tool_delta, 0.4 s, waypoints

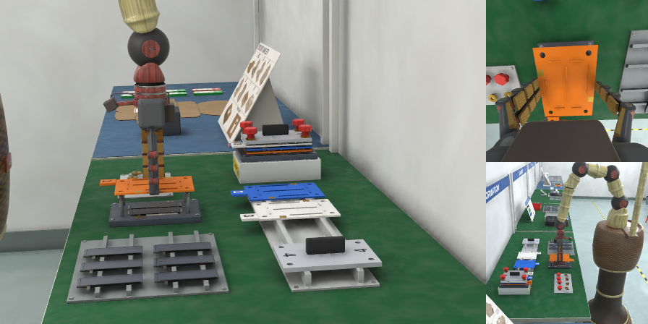R -192 407 1609, -1 100 0, 11 0 -99, 115. Base. Camera 1277, -1 22 97, 100 2 0

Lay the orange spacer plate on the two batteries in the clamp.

R500500506500500500490 B500500500
